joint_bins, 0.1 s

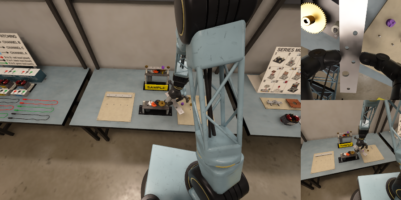R joints -37 30 -24 129 27 25 46, 540 129 1027, 1 -2 -100, 58 -82 2, 30, tips 0 -28 158, 30 96 176, 0 25 160, -30 96 176. Torso joints 651. Base. Camera 10 217 1791, 56 10 -82, 17 -98 0

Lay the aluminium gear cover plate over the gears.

128 126 134 126 121 129 115 25 128 128 128 128 128 128 128 128 128 128 128 128 128 128 128 128
